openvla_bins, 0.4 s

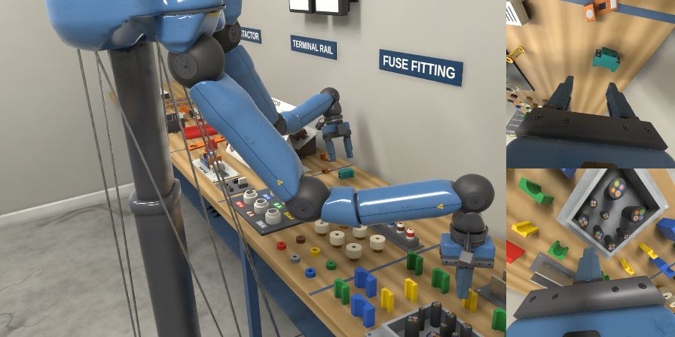R 434 253 1008, 8 92 38, -97 -2 24, 0. L 326 -44 1793, 20 98 0, 92 -19 35, 62. Base. Camera 1623, -8 -92 -38

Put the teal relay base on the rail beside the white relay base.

128 128 128 128 128 128 1 143 121 144 111 150 122 167 128 128 128
